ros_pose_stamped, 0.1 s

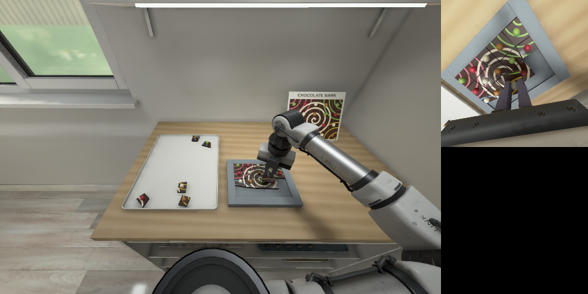R 572 -244 85, 0 1 -100, -57 -82 -1, 13. Base. Head -8 42. Camera 253 -12 534, 74 -10 -67, -14 -99 0
pose: {position: {x: 0.5720, y: -0.2445, z: 0.0848}, orientation: {x: -0.954, y: 0.299, z: 0.000, w: 0.004}}
gripper: {position: 0.0132}
base: {forward: 0.0000, left: 0.0000, turn_left: 0.000}
head: {pan: -0.142, tilt: 0.733}

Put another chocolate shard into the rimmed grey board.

pose: {position: {x: 0.5626, y: -0.2895, z: 0.0799}, orientation: {x: -0.984, y: 0.180, z: 0.000, w: 0.000}}
gripper: {position: 0.0084}
base: {forward: -0.0002, left: 0.0000, turn_left: 0.000}
